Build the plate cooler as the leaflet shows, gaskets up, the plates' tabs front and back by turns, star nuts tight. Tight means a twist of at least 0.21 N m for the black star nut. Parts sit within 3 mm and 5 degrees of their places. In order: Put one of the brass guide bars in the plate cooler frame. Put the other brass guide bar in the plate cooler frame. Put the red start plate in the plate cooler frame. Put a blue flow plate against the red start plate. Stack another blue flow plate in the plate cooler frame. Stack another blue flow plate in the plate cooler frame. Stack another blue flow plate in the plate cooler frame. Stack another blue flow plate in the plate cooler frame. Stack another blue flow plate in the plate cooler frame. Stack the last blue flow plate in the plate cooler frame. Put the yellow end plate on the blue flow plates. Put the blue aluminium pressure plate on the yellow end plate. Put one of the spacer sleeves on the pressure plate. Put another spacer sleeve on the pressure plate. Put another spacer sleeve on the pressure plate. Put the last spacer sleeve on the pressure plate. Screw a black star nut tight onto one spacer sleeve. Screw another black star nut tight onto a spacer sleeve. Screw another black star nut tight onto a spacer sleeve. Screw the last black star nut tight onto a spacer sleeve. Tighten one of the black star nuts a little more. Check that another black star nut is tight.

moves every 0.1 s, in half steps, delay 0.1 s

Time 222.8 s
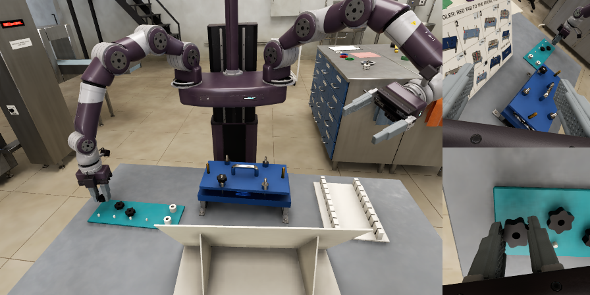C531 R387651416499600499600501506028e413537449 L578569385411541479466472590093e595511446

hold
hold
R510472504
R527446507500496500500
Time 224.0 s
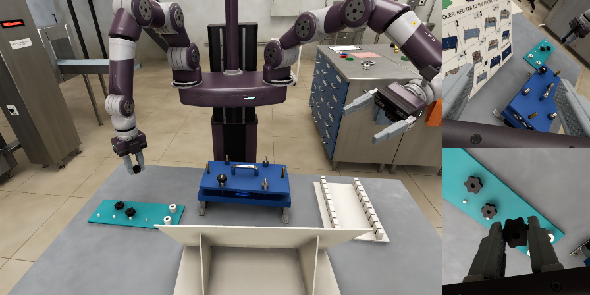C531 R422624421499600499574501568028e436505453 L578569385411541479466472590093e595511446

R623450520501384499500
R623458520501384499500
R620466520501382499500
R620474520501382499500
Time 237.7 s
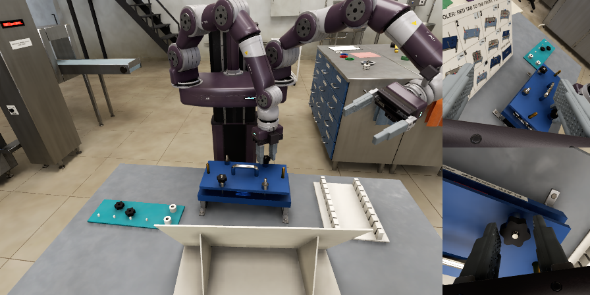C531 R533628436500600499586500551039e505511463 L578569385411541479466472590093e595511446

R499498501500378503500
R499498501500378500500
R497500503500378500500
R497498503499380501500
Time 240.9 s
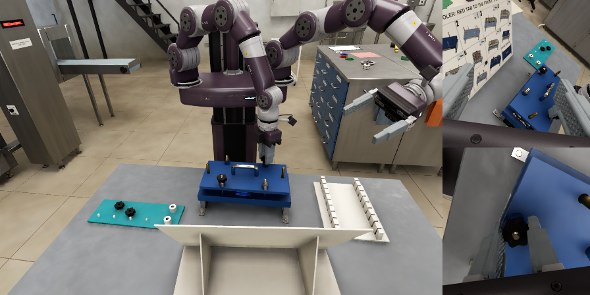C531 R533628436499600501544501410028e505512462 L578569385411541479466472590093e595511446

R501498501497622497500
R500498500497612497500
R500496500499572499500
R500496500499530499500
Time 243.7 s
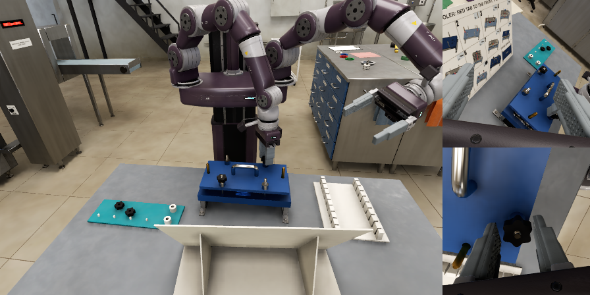C531 R533628436500600500464500593039e505512462 L578569385411541479466472590093e595511446

R497498503499388501500
R499498501499390501500
R499498501500388500500
R499498501500396500500
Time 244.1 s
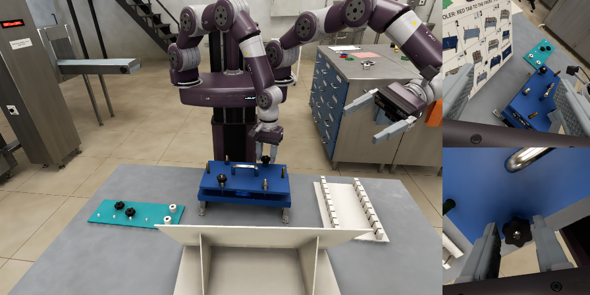C531 R533628436500600499408500539039e505512463 L578569385411541479466472590093e595511446

R497498503500434500500
R497498503499474501500
hold
R500498503500500500461
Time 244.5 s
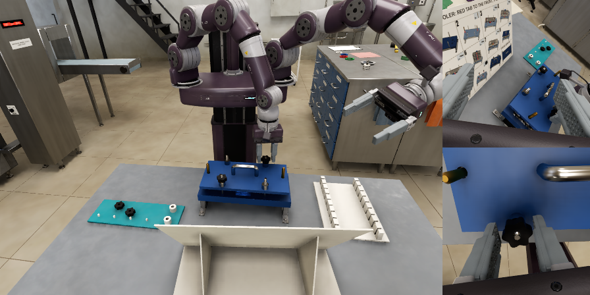C531 R533628436500600500400500499039e505512462 L578569385411541479466472590093e595511446

hold
hold
hold
R501500501499508499500
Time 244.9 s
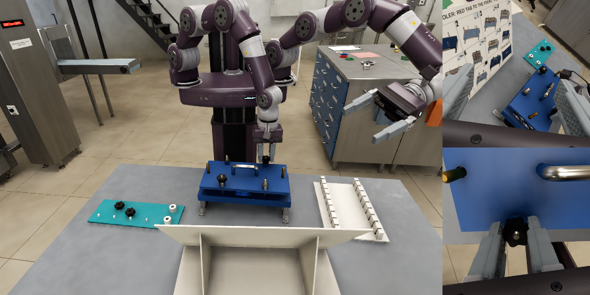C531 R533628436499600500400499499028e505512463 L578569385411541479466472590093e595511446

R501500501500544497500
R501498501500582497500
R501498501500602497500
R501498501500608497500
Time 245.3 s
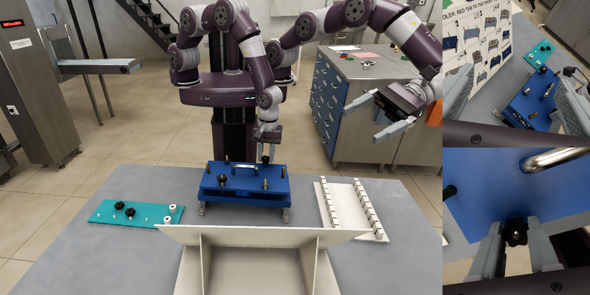C531 R533628436499600500407499537028e505512462 L578569385411541479466472590093e595511446

R501498501500608497500
R501498501500608497500
R501498501500608497500
R501498501499608496500
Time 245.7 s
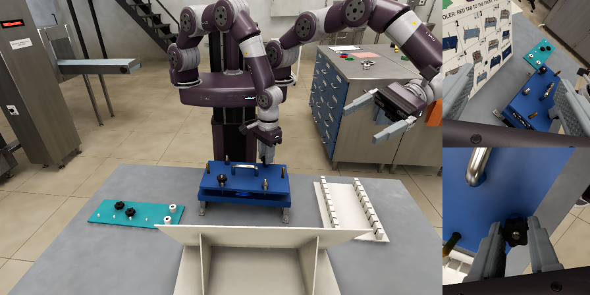C531 R533628436499600500458499591028e505512462 L578569385411541479466472590093e595511446

R501498501499608496500
R501498501500608497500
R501498501500608497500
R501498501500608497500
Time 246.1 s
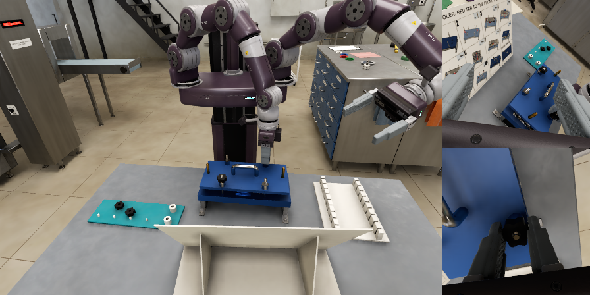C531 R533628436499600500533500594028e505512462 L578569385411541479466472590093e595511446

R501498501500608497500
R501498501500608497500
R500498500499608496500
R500498500499608496500
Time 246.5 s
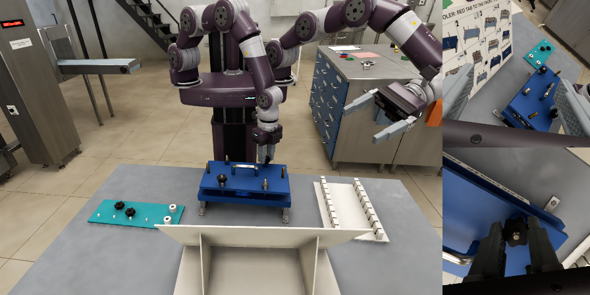C531 R533628436499600500584501554028e505512462 L578569385411541479466472590093e595511446

R500498500500608497500
R500498500500608497500
R500498500500606497500
R500498500499600496500
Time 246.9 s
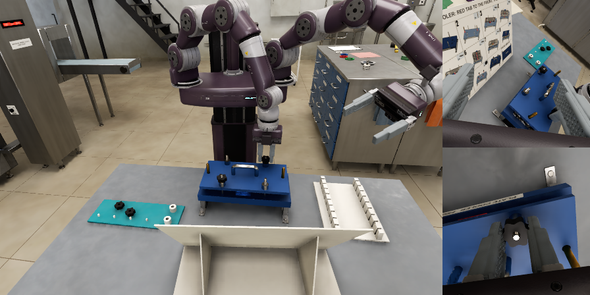C531 R533628436499600500595501470028e505512462 L578569385411541479466472590093e595511446

R500498500497564497500
R500498500499526499500
hold
hold
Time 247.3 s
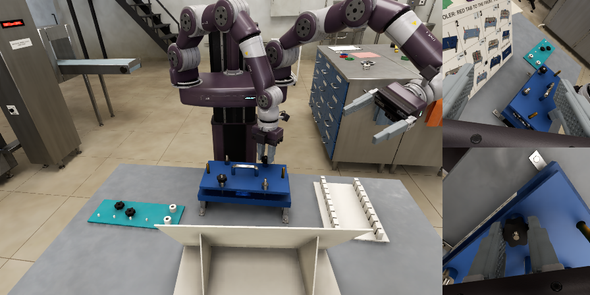C531 R533628436499600500577501436028e505512462 L578569385411541479466472590093e595511446

R500498500499544499500
R500498500499590499500
R500498500497612497500
R500498500497606497500
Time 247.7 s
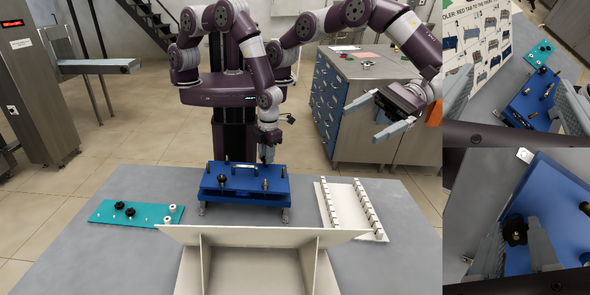C531 R533628436499600500545501411028e505512462 L578569385411541479466472590093e595511446

R500498500499568499500
R500498500499526499500
hold
hold
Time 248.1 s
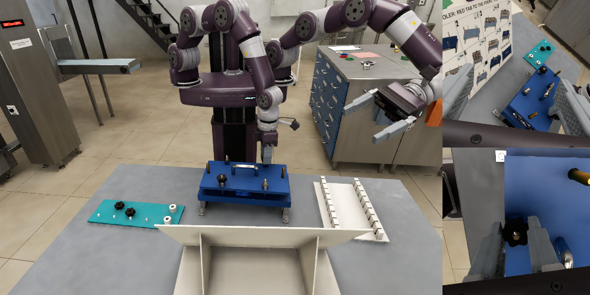C531 R533628436499600501506501400028e505512462 L578569385411541479466472590093e595511446

R500498500499532499500
R500498500497564497500
R500498500497578497500
R500498500499574499500
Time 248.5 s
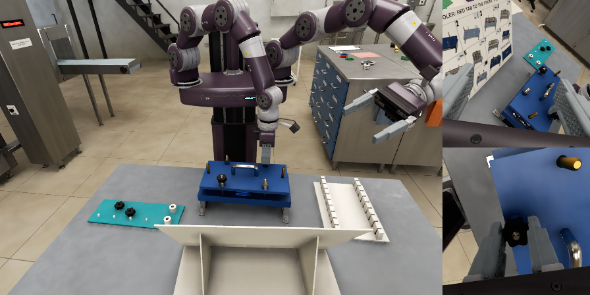C531 R533628436499600500477500403028e505512462 L578569385411541479466472590093e595511446

R500498500499548499500
hold
hold
hold
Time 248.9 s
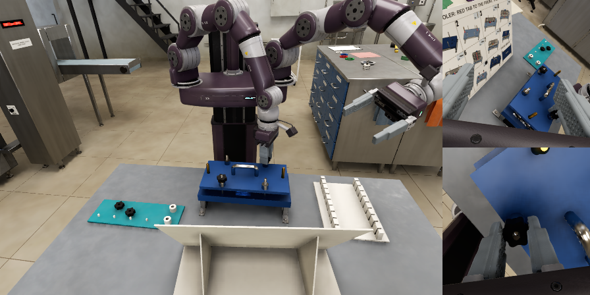C531 R533628436499600500451500413028e505512462 L578569385411541479466472590093e595511446

R500496500499460499515
R500496500499422499511
R499498501499404499500
R497500503499402501500
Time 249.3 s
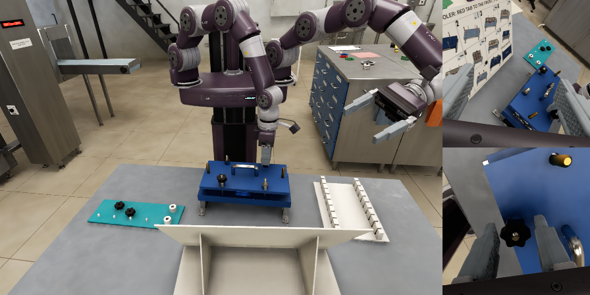C531 R533628435500600500483500401039e505512462 L578569385411541479466472590093e595511446

R497498503499402501500
R499498504500402500500
R499498504500404500500
R497498503499404501500
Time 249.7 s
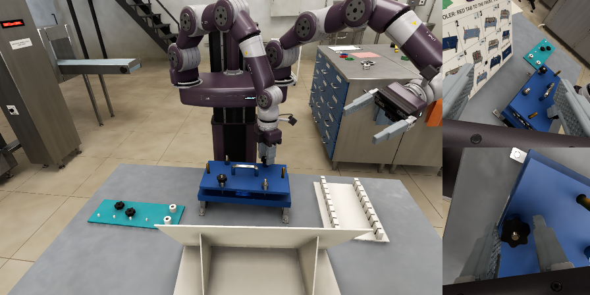C531 R533628436500600500551500414039e505512463 L578569385411541479466472590093e595511446

R499498501499404501500
R499498501500402500500
R499498501500402500500
R497500503499410501500
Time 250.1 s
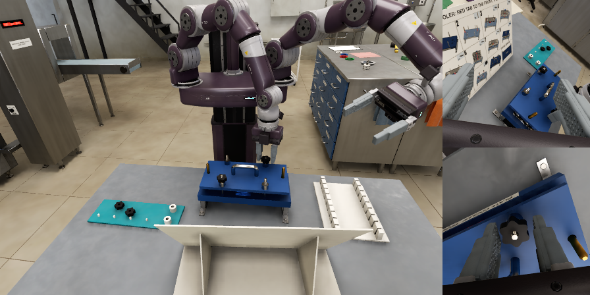C531 R533628436500600500595500467039e505512463 L578569385411541479466472590093e595511446

R497500503499442501500
hold
hold
R499498501500500500461
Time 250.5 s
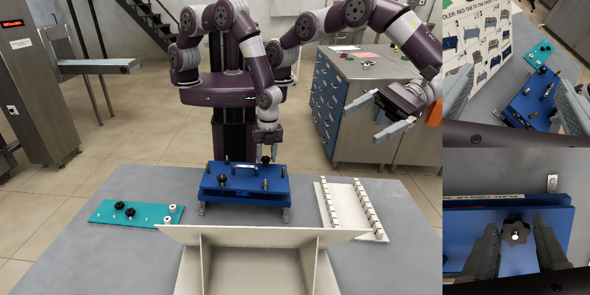C531 R533628436500600499600500501039e505512463 L578569385411541479466472590093e595511446

hold
hold
hold
R500498500500508500500
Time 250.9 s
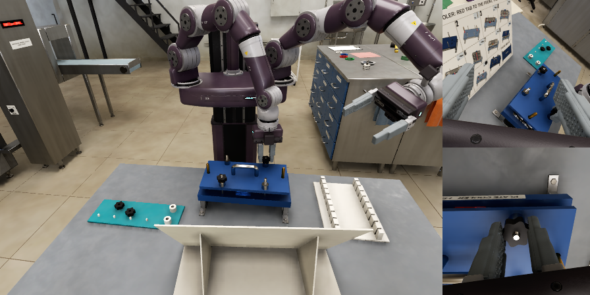C531 R533628436500600500600500502028e505512463 L578569385411541479466472590093e595511446

R500498500501546499500
R500498500500588497500
R500498500500610497500
R500498500500608497500
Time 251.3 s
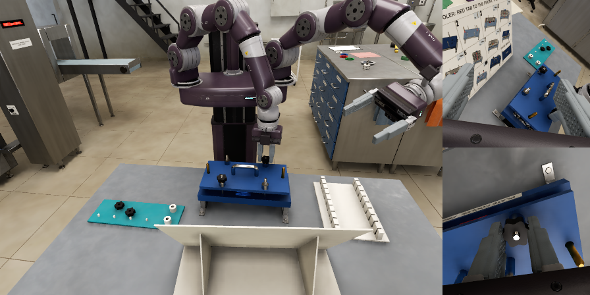C531 R533628436499600500592501462028e505512462 L578569385411541479466472590093e595511446

R500496500500570497500
R500496500500528497500
hold
hold
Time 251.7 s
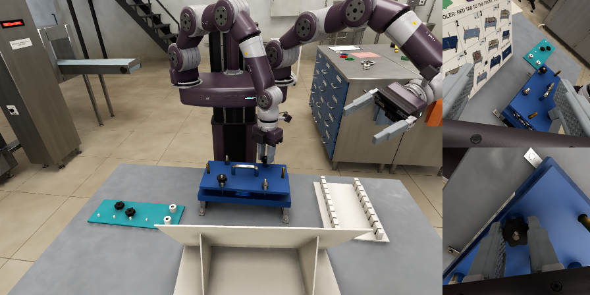C531 R533628436499600500569501428028e505512462 L578569385411541479466472590093e595511446

R500496500499546499500
R500496500500592497500
R500496500500612497500
R500496500500606497500
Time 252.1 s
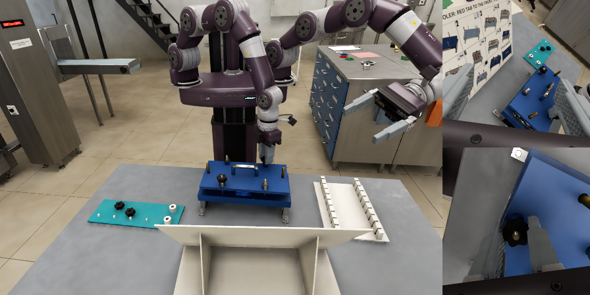C531 R533628436499600500544500410028e505512462 L578569385411541479466472590093e595511446

R500496500499570499500
hold
hold
R500496500499500499500
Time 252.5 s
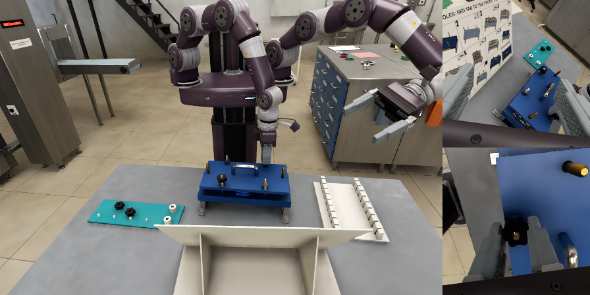C531 R533628436499600500494500400028e505512462 L578569385411541479466472590093e595511446

R500496500499504499500
R500496500499526499500
R500496500499548499500
R500496500499560499500
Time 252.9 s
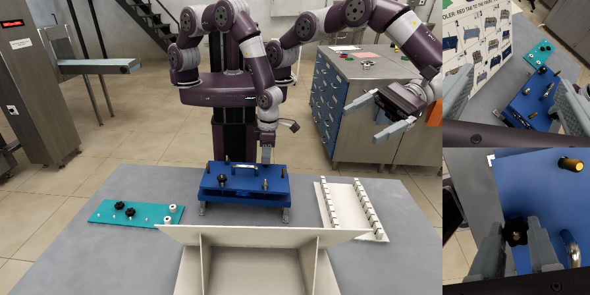C531 R533628436499600500482500402028e505512462 L578569385411541479466472590093e595511446

R500496500499558499500
R500496500499538499500
hold
hold
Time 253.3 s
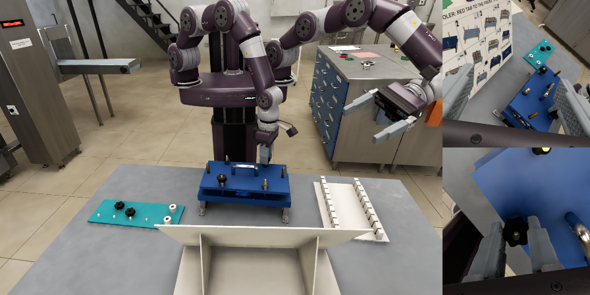C531 R533628436499600500451500413028e505512462 L578569385411541479466472590093e595511446

hold
R500496500499462499514
R500496500499422499511
R497498503499404499500
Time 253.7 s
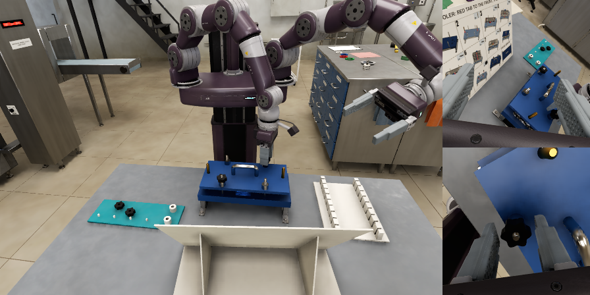C531 R533628436499600500459500409043e505512462 L578569385411541479466472590093e595511446

R497500503500404500500
R497498503500404500500
R499498504499402501500
R497498503499402501500
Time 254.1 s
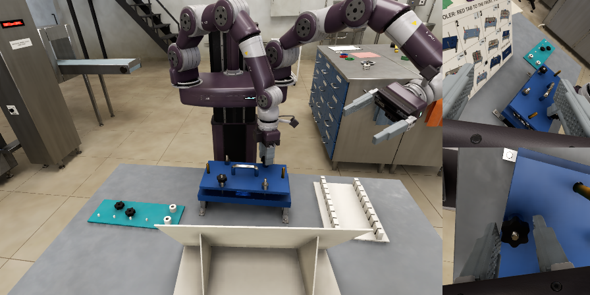C531 R533628436500600500535500406039e505512462 L578569385411541479466472590093e595511446

R499498501500404500500
R499498501500404500500
R499498501500404500500
R497500503499404501500
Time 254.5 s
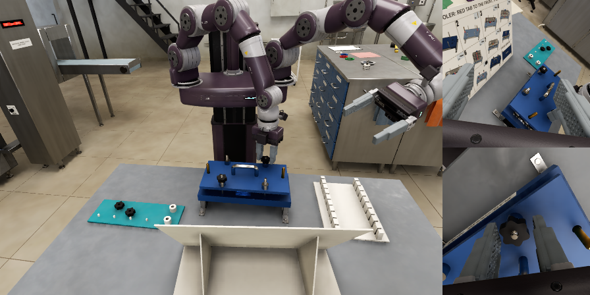C531 R533628436500600500587500451039e505512462 L578569385411541479466472590093e595511446

R497498503499410501500
R499498504500440500500
hold
hold
